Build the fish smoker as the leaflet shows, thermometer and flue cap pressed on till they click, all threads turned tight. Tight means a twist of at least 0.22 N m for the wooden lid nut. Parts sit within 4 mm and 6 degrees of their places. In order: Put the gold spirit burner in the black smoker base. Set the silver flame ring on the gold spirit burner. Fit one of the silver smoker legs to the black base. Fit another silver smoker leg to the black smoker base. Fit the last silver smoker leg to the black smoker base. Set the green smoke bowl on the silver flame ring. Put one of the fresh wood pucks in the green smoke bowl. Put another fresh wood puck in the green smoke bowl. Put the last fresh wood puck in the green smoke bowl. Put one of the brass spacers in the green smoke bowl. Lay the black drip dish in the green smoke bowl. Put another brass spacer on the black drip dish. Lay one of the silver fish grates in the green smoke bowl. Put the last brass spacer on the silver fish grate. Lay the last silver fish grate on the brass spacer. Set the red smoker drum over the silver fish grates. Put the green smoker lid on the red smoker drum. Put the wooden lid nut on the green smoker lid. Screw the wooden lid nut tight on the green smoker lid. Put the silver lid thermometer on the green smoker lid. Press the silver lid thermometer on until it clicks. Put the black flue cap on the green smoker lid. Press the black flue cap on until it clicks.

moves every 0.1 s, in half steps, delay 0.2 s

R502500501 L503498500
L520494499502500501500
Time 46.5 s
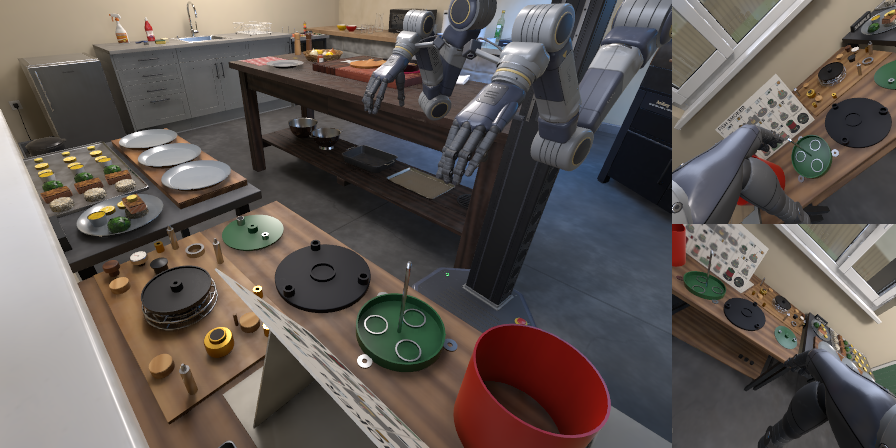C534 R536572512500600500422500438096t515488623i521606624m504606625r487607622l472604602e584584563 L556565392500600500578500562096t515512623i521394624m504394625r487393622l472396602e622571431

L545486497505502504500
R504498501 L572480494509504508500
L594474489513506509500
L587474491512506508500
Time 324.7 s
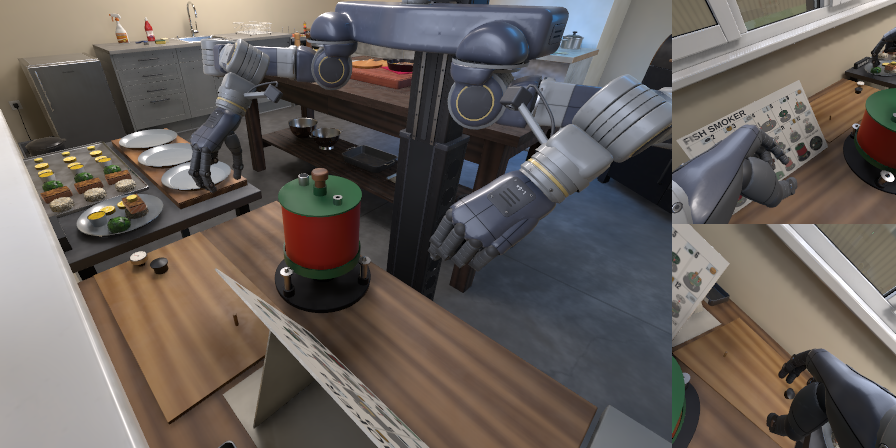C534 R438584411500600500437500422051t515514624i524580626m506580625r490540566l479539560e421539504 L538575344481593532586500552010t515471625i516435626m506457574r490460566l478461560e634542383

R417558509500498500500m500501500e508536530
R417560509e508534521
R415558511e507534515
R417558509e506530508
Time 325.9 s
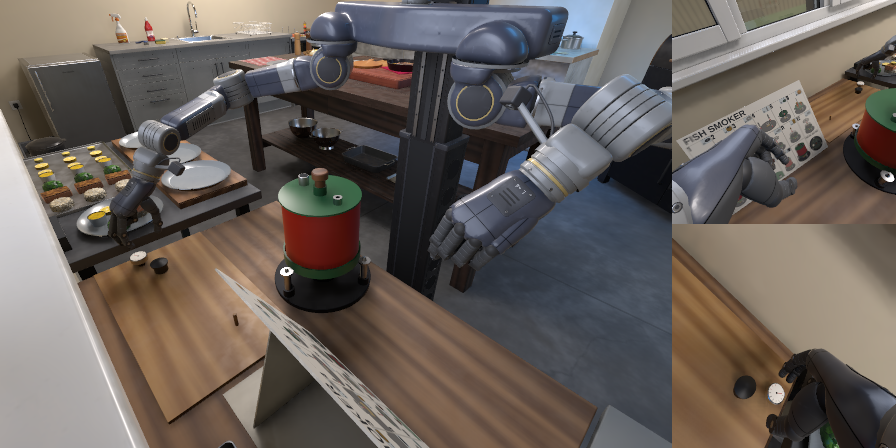C534 R381624416500600500439501421054t515512624i524581625m506581625r490540566l479539560e424561509 L538575344481593532586500552010t515471625i516435626m506457574r490460566l478461560e634542383

R493504502
hold
hold
hold
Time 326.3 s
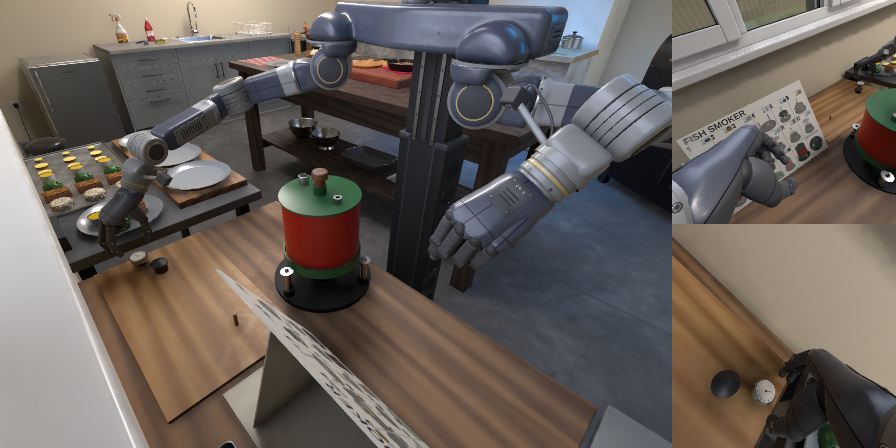C534 R373629417500600500439500421054t515512624i524581625m506582625r490540566l479539560e425564506 L538575344481593532586500552010t515471625i516435626m506457574r490460566l478461560e634542384

hold
hold
R503496500
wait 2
R501498501
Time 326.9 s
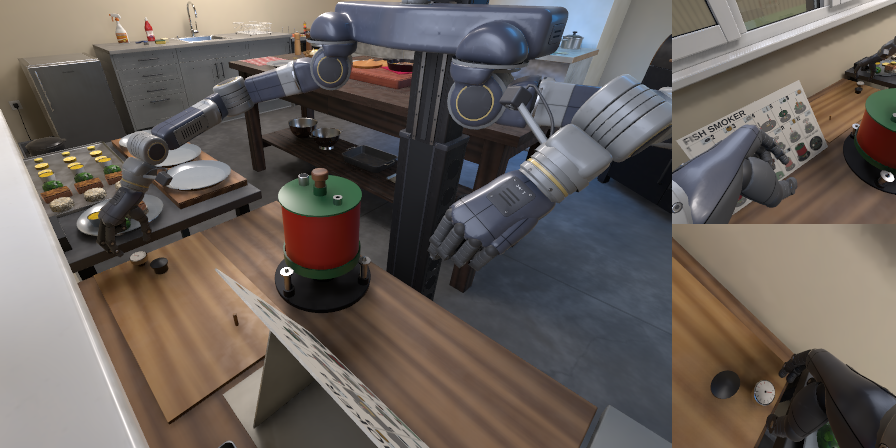C534 R374629417500600500439500421054t515512624i524581625m506582625r490540566l479539560e425564506 L538575344481593532586500552010t515471625i516435626m506457574r490460566l478461560e634542383

hold
R504504498
R511520488500498500500
R515532484t501502500i500499500m500499500
R511532488t501507500i500497500m500496500r500500499l500500499e502512486
R504524498t500505500i500495500m500495500r500501500l500501500e501506490
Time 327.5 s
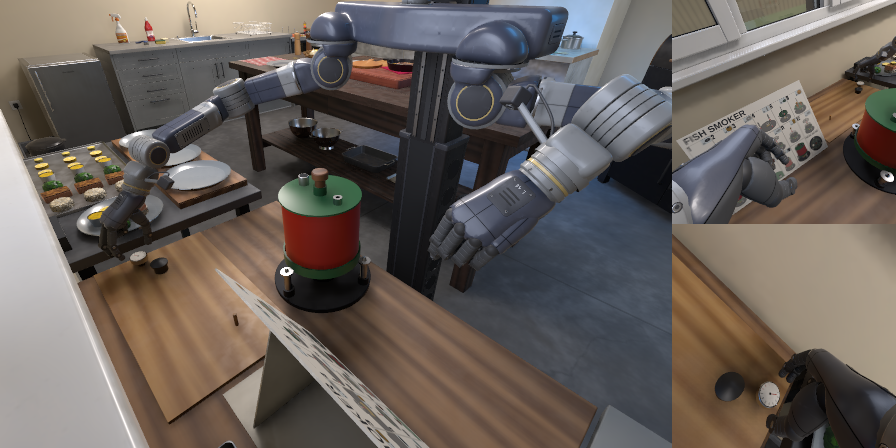C534 R375632415500600500440500420054t515512624i524581625m506582625r490540566l479539560e425565505 L538575344481593532586500552010t515471625i516435626m506457574r490460566l478461560e634542383

R501514501t500504500i500495500m500495500l500500501
R501508501t500504500i500495500m500495500r500500501l500500501
Ri500495500m500495500
Rt500504500i500495500m500495500
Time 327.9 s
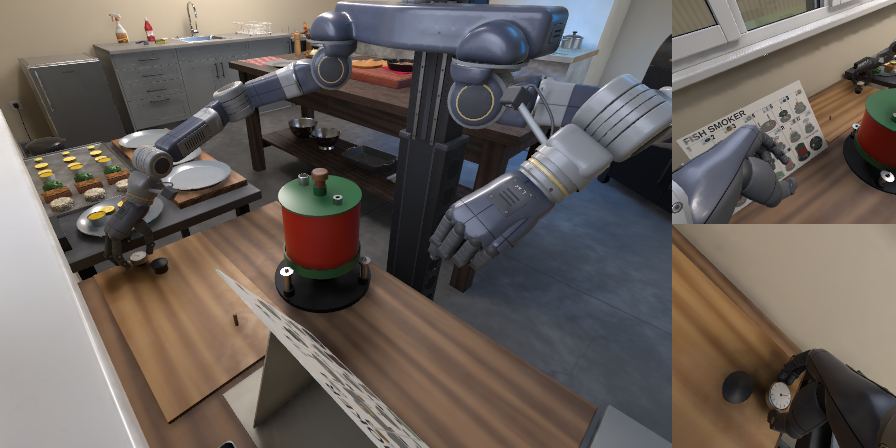C534 R376637414500600500440500420043t515518624i524576626m506576625r490541566l479539560e425567503 L538575344481593532586500552010t515471625i516435626m506457574r490460566l478461560e634542383

Rt500504500i500495500m500495500
Rt500499500i500494500m500495500
Ri500499500m500498500
Rt500507499i500497499m500498499r500500499l500500499
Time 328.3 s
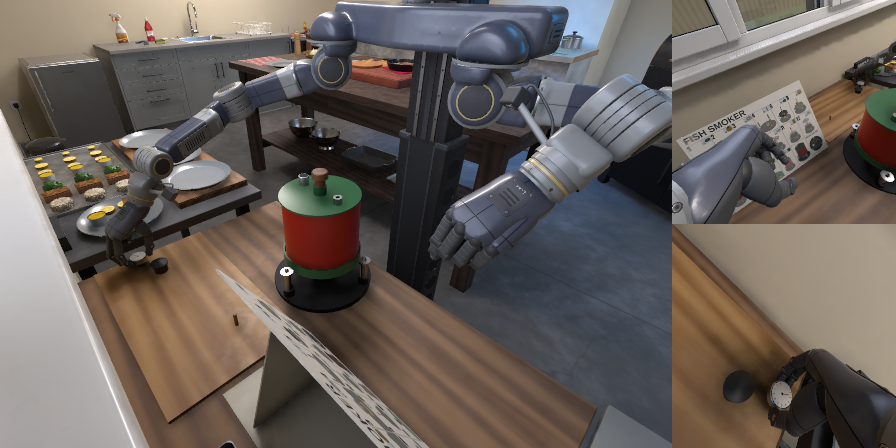C534 R376637414500600500440500420035t515520625i524571626m506570626r490540566l479539560e425568503 L538575344481593532586500552010t515471625i516435626m506457574r490460566l478461560e634542384

Rt501516497i499496498m500496498r500500497l501500497
Rt502521495i499492498m500493497
R500490503t502518496r500500497l501501497
R500472503i499491498m500492497r500500497l501500497
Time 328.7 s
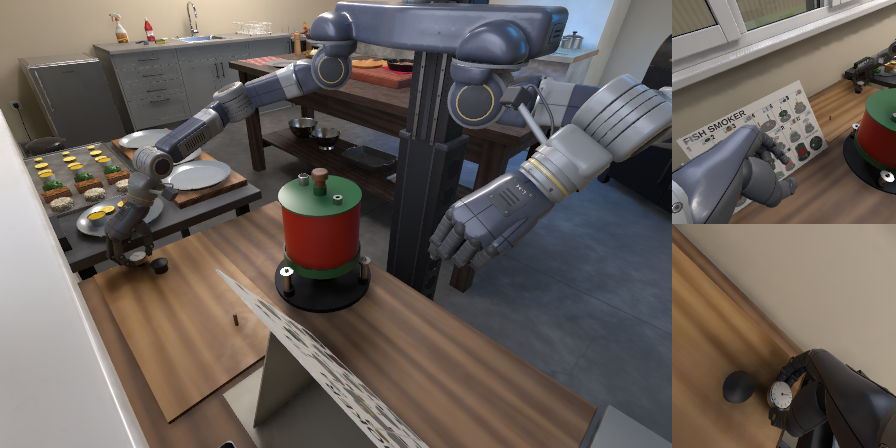C534 R376637414500600500440500420033t515521624i524570625m506569625r490540564l479539558e425567503 L538575344481593532586500552010t515471625i516435626m506457574r490460566l478461560e634542383

R509452503500498500500t501517496r500500497l500500498
R528436499500496500500r500500497l500500498
R551432496499494499500e492464523
R575436491499492499500r500501497l500501498
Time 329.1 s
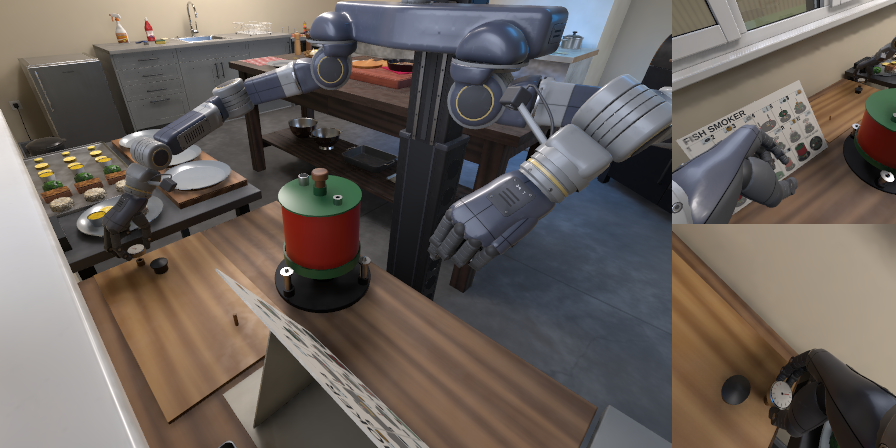C534 R377630414500600500440500420032t515522624i524570625m506569625r490540561l479539555e425565505 L538575344481593532586500552010t515471625i516435626m506457574r490460566l478461560e634542384

R589442491500490500500
R593444489500490500500
R594446488500490500500r500501498l500501498e496472507
R593446489500490500500e494468500
